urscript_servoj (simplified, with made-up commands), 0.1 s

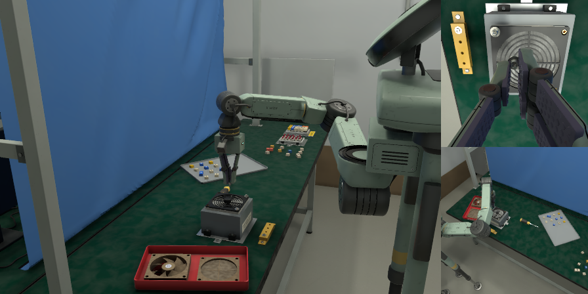R joints 80 106 -75 110 -69 99 -55, 631 -160 202, -1 0 -100, 100 -2 -1, 7. Torso joints 605. Base. Camera 240 1002 712, 32 -89 -31, -94 -34 -2
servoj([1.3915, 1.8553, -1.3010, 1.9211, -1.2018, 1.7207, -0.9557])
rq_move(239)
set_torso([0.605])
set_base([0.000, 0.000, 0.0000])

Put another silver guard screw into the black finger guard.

servoj([1.2559, 1.8478, -1.3707, 1.7830, -1.2540, 1.6982, -0.9759])
rq_move(242)
